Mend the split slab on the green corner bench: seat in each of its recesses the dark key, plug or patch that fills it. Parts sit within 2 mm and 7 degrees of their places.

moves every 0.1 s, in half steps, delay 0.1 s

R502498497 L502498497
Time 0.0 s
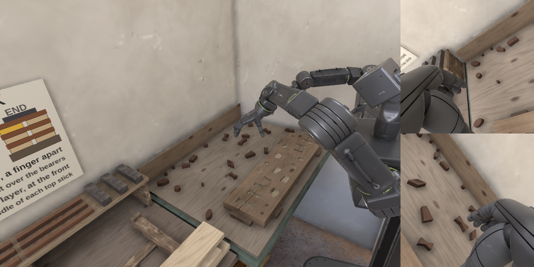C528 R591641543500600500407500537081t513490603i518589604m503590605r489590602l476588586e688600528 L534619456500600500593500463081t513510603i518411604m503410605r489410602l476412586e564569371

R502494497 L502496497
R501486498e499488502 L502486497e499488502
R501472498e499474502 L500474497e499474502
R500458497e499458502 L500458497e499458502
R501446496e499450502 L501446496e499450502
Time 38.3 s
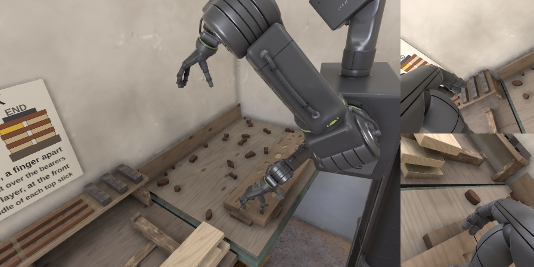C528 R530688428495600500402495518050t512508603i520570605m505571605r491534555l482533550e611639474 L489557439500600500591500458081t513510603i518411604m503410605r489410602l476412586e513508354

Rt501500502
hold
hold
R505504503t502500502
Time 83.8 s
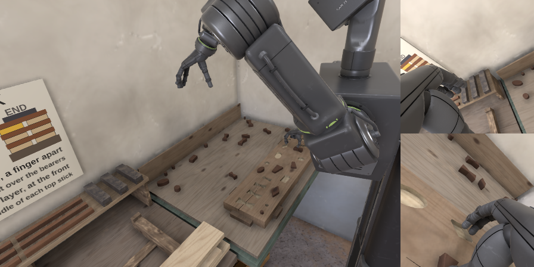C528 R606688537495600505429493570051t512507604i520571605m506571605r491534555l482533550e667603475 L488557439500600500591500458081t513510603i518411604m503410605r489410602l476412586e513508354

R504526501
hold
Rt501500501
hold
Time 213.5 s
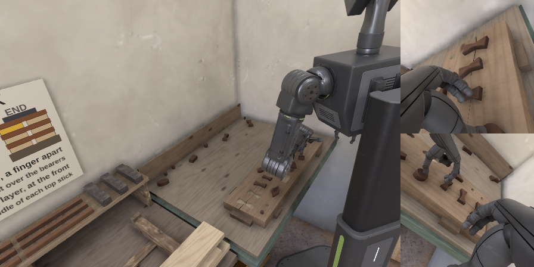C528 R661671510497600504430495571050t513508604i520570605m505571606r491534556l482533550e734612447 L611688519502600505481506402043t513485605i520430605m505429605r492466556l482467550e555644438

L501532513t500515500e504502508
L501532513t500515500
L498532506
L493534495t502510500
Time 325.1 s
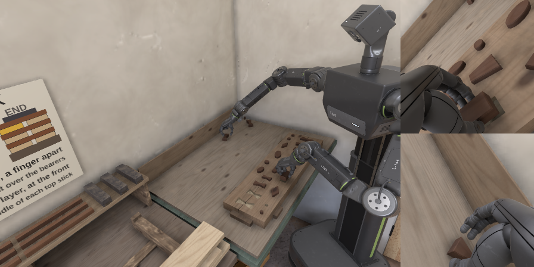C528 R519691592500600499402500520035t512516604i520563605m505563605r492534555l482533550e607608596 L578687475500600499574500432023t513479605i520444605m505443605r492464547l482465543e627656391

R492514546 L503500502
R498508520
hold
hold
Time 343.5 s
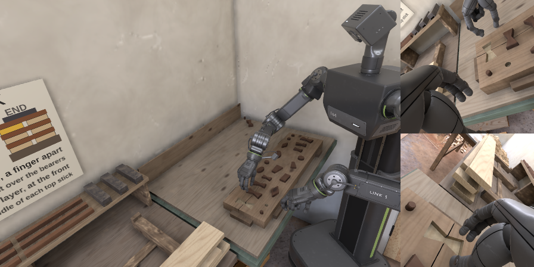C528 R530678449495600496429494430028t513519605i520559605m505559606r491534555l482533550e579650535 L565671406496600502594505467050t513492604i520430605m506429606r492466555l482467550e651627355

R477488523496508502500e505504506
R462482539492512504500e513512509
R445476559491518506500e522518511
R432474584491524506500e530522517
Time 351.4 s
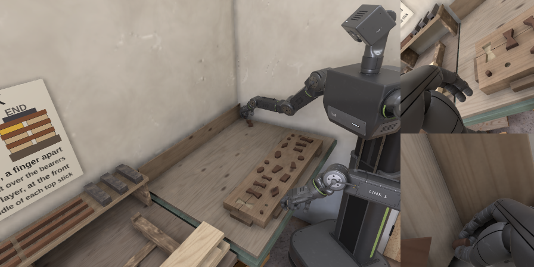C528 R561699666516590540412494548007t512532604i517554606m504550606r491534555l482533550e617647579 L565671406496600502594505467050t513492604i520430605m506429606r492466555l482467550e650627355

R499434474502492501500
R492430450502486501500
R483434417503480500500
R477450388503474500500
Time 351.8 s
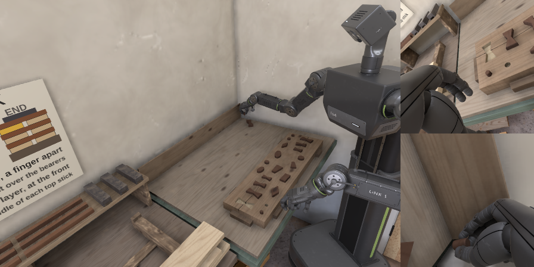C528 R560689663514590542411493544007t512532604i517553606m504550606r491534555l482533550e621650577 L565671406496600502594505467050t513492604i520430605m506429606r492466555l482467550e650627355

R473466370504470498500e541546446
R473482363503468500500
R474492361501466498500
R475498359500466500500
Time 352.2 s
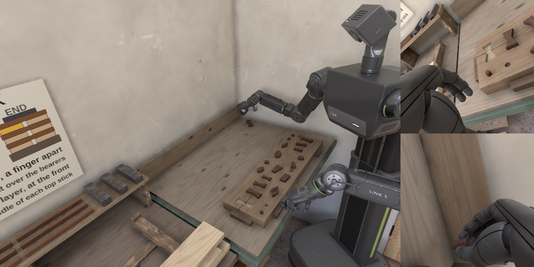C528 R555682643507589546405493529007t512532604i517553606m504550606r491534555l482533550e629657569 L565671406496600502594505467050t513492604i520430605m506429606r492466555l482467550e650627355

R475500359498466499500
R477502361497468498500
R477500361495468497500
R480500360495466494500
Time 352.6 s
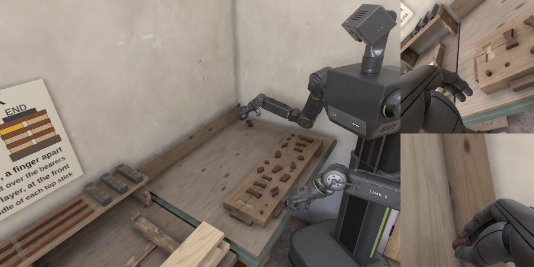C528 R550682619499588547401493511007t512532604i517553606m504550606r491534555l482533550e635662561 L565671406496600502594505467050t513492604i520430605m506429606r492466555l482467550e650627355

R481500358493466493500
R484500361490466490500e505514472
R485500359487466491500e502510477
R487500360487466491500e507498505
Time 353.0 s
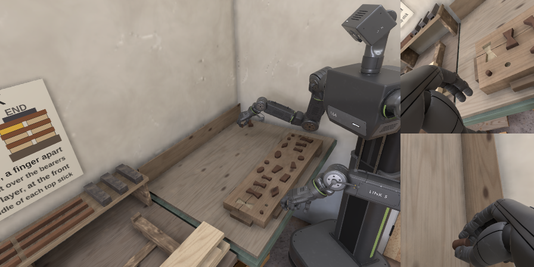C528 R547682596494590544400498492007t512532604i517553606m504550606r491534555l482533550e638665556 L565671406496600502594505467050t513492604i520430605m506429606r492466555l482467550e650627355

R488498359488468489500e510480541
R491500361488468486500e504466570
R494500361486468485500e490456579
R497502360486468485500e472452581
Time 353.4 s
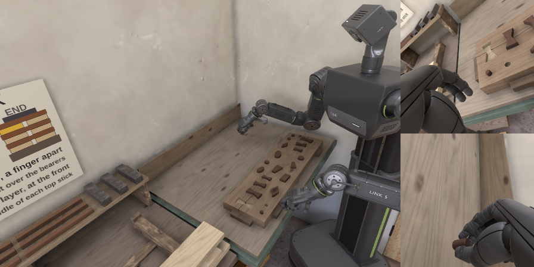C528 R544682572493593537404503474007t512532604i517553606m504550606r491534555l482533550e639663560 L565671406496600502594505467050t513492604i520430605m506429606r492466555l482467550e650627355

R498502358486468485500e454450578
R501502358488470486500e437450571
R502500359488470486500e421450559
R504500360489470487500e407452544
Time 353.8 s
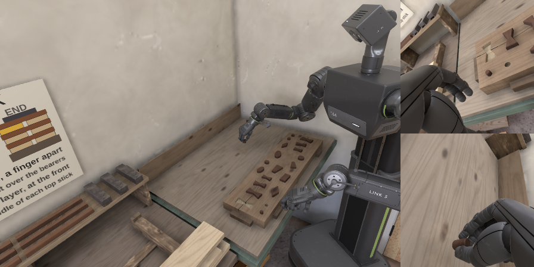C528 R543682548494595529410508456007t512532604i517553606m504550606r491534555l482533550e633655573 L565671406496600502594505467050t513492604i520430605m506429606r492466555l482467550e650627355

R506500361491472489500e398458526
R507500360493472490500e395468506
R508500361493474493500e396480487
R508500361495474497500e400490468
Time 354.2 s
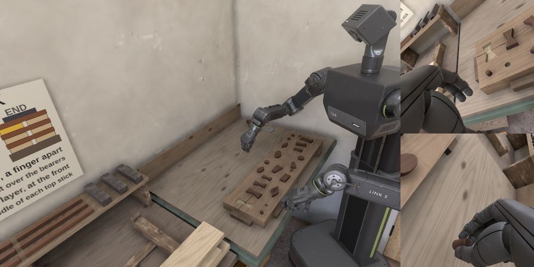C528 R544682524497597525420512442007t512532604i517553606m504550606r491534555l482533550e617648578 L565671406496600502594505467050t513492604i520430605m506429606r492466555l482467550e650627355

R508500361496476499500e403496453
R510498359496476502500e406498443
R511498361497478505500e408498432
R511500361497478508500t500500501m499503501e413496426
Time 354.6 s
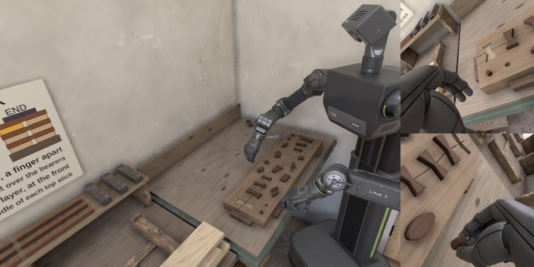C528 R544682503495597523428512432005t511533604i517554606m504547605r491534555l482533550e600647571 L565671406496600502594505467050t513492604i520430605m506429606r492466555l482467550e650627355

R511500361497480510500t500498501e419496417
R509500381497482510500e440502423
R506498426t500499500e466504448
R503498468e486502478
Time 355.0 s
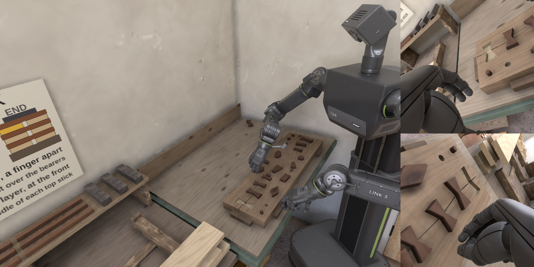C528 R546682479488597521436509423000t511536604i517550605m503548605r491534555l482533550e587647558 L565671406496600502594505467050t513492604i520430605m506429606r492466555l482467550e650627355

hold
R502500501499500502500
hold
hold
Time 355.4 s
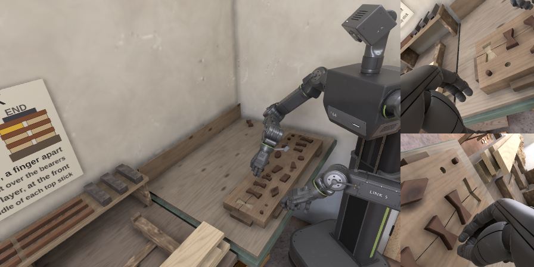C528 R546682473485597520439507421001t511535604i517550605m503549605r491534555l482533550e585647555 L565671406496600502594505467050t513492604i520430605m506429606r492466555l482467550e651627355

hold
Rt500499500i500501500
Rt500493502i500508502m500497497
Rt500478503i498521502m501488485
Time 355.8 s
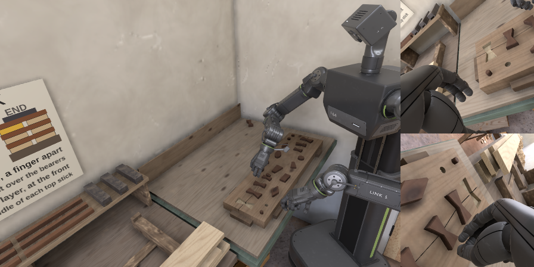C528 R546682473485597520439506421002t511535604i517550605m503549605r491534555l482533550e585648555 L565671406496600502594505467050t513492604i520430605m506429606r492466555l482467550e650627355

Rt501464502i497532500m502486469
Rt502461498i496531497m502492465
Rm501499473
Rm500502486
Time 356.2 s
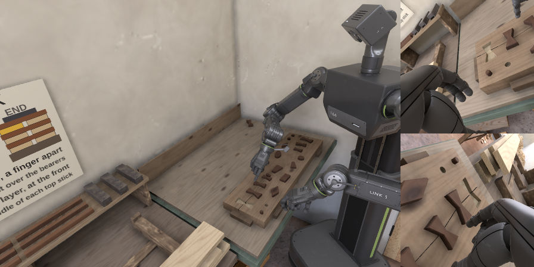C528 R546682473485597520439506421041t511504607i514580607m505534576r491534555l482533550e585648555 L565671406496600502594505467050t513492604i520430605m506429606r492466555l482467550e650627355

hold
hold
R507500505500490503500t500503501i500499501
R510500507502478504500t500511501i500493501
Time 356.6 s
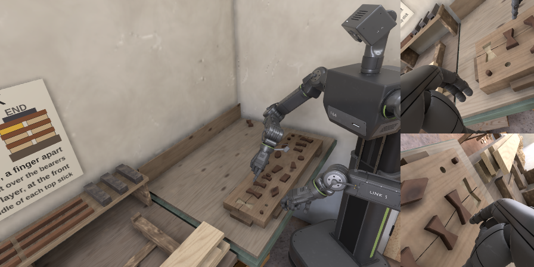C528 R546682473485597520439506421060t513490603i513588604m505537563r491534555l482533550e585648555 L565671406496600502594505467050t513492604i520430605m506429606r492466555l482467550e650627355

R515502510501468506500t500516501i500489501
R516502512503462507500i500487500
R518502513500460507500t500510500i500488500
R518502513501458508500t500511500i500488500
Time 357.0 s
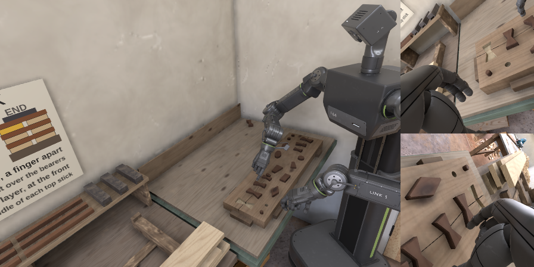C528 R548683474478596518454506411038t513505605i513575605m505537563r491534555l482533550e585645559 L565671406496600502594505467050t513492604i520430605m506429606r492466555l482467550e650627355

R518502513500458507500t500506500i500489500
R518502513500458507500t500504500i500495500
R518500513500458507500t500502500i500496500
R517502514500458507500t500502500
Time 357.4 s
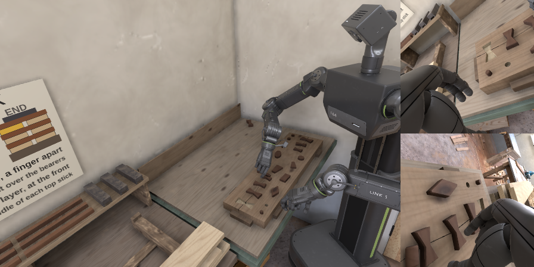C528 R550683475471595512474504404025t513512605i513564605m505536562r491534555l482533550e586641565 L565671406496600502594505467050t513492604i520430605m506429606r492466555l482467550e650627355

R517502514498458506500t500504500
R517502514498458506500t500504499i500496499
R517502514497458508500t500502500i500499500
R515502513497458508500t500504499i500495499
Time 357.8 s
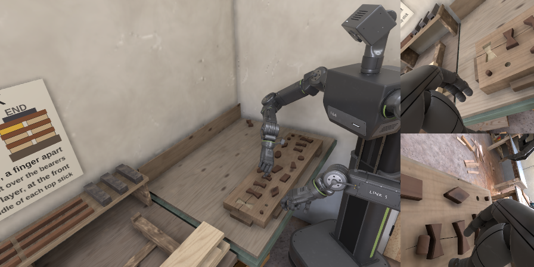C528 R553683477465594504499504400021t513516605i513562605m505536562r491534555l482533550e586636570 L565671406496600502594505467050t513492604i520430605m506429606r492466555l482467550e650627355

R517504514497460508500t501510499i501491499m500500498r500500498l500500498
R518502513497460505500t500499500i500501500m500501500r500499501l500500501
R517502514497458505500m500500501l500500501
R515502513497458505500t499494501i499506501m500500501
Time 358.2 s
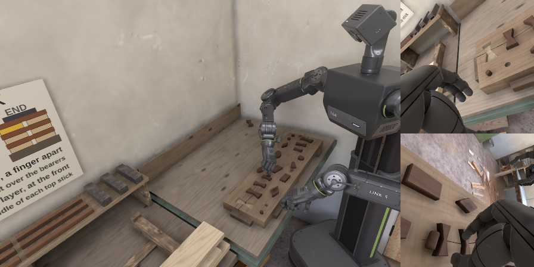C528 R556684479461592492525502403014t513521604i513558605m505537561r491534555l482533549e586631575 L565671406496600502594505467050t513492604i520430605m506429606r492466555l482467550e650627355

R515502513495458507500
R515504513494458505500
R515502513494458505500
R515502513494460505500
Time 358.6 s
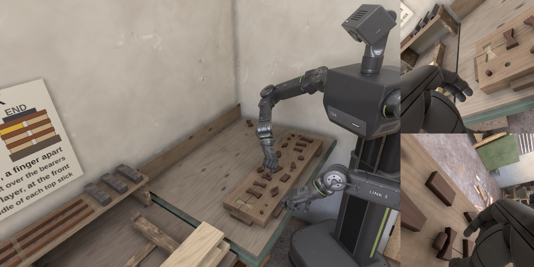C528 R558685481462590480548501413021t512516605i513562605m505536562r491533556l482533550e585627577 L565671406496600502594505467050t513492604i520430605m506429606r492466555l482467550e650627355

R513502512497466505500
R511502508498472503500
R508500506499482502500
hold
